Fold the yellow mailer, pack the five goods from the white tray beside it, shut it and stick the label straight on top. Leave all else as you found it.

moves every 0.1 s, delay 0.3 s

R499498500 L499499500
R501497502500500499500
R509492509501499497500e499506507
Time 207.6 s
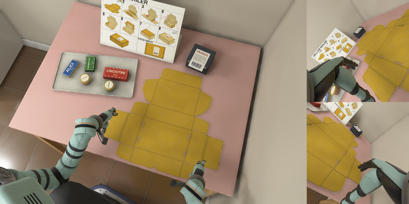C568 R542794291500600500549500587080t513490603i518589604m503590605e548748198 L451787344500600500452500413081t513510603i518411604m503410605e400792285

R523483520502497495500e498511514
R537473531503495492500e498515523
R548465538504493491500e496518533
R554462539504492492500e493520542
R552464535503490494500e489519549
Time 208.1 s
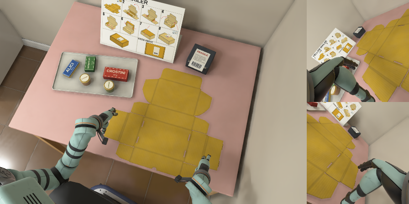C568 R550789297505600502546496589080t513490603i518589604m503590605e548750201 L451787344500600500452500413081t513510603i518411604m503410605e400792286

R544473532503486497500e486517554
R531485530504482500500e483513555 L498498499
R516498530505480502500e481508554
R501506531506478504500e480503549
R488511530507479504500e480500542
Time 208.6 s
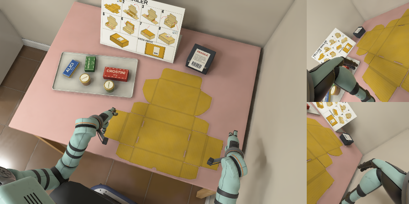C568 R577773317511599510525488596080t513490603i518589604m503590605e544759224 L451787344500600500452500413081t513510603i518411604m503410605e399792286

R482511526507482503500e483500533
R483507518505487502500e488498522
R490503509503494501500e494499511
R496499502
R498498499
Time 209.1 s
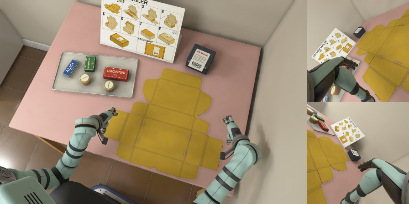C568 R575778333497597522490477597080t513490603i518589604m503590605e534761248 L451787344500600500452500413081t513510603i518411604m503410605e400792285

hold
hold
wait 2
R498497499
R497496499
hold
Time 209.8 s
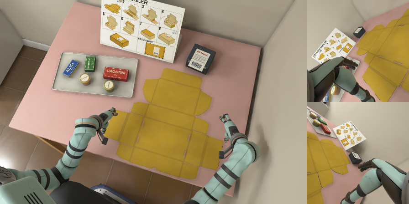C568 R573779334496597524487476596080t513490603i518589604m503590605e532761251 L451787344500600500452500413081t513510603i518411604m503410605e400792285

hold
L499498502501501499500m500501500
Rt500506501i500494501m500494500 L503494513503504497500t500494501i500506501m500506500e487498523
Rt500511501i500489501m500488500 L507489527506507495500t500489501i500511501m500512500e474494545
Rt500511501i500487501m500488500 L509485539509510494500t500488501i500513501m500512500e462487561
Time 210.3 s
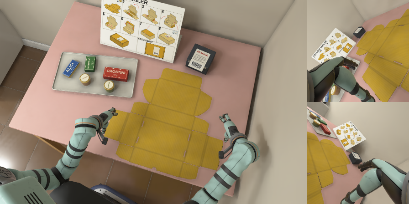C568 R573779334496597524487476596080t513490603i518589604m503590605e532761250 L451787344500600500451500413081t513510603i518411604m503411605e400792285

Rt500512500i500489500m500488500 L510484544510511492500t500488500i500511500m500512500e462481560
Rt500511500i500489500m500488500 L509484541509511492500t500489500i500511500m500512500e473481544
Rt500512500i500490500m500488500 L507486533508509493500t500488500i500510500m500512500e484485528
Rt500512500i500489500m500488500 L504491519505505495500t500488500i500511500m500512500
Rt500511500i500488500m500488500 Lt500489500i500512500m500512500
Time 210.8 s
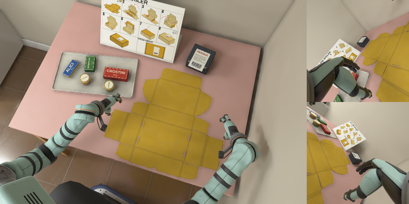C568 R573779335496597524487476596057t513504605i518573606m503574605e532761250 L456781362510599513439517422057t513496605i518427606m503426605e386787308

Rt500510500i500487500m500488500 Lt500490500i500513500m500512500
Rt500510500i500487500m500488500 Lt500490500i500513500m500512500
Rt500511500i500493500m500494500 Lt500489500i500507500m500506500
Rt500504500i500495500m500495500 Lt500496500i500505500m500505500
Rt500505500 L498498499t500495500
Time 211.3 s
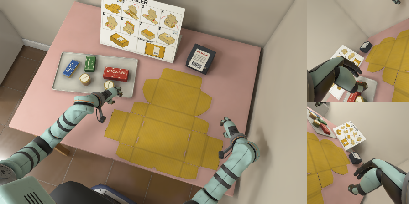C568 R573778334496597524487476596022t513520605i518555606m503555606e532761250 L458778369516597518435524428022t513479605i518445606m503445606e382783316

Rt500504498i500496498m500497499 Lt500493498i500507498m500504499
Rt501512496i499492497m500495498 Lt500497499i500501499m500501499
Rt500501500i500501500m500499500 L499498499t500499500
Ri500503501
Rm500502501
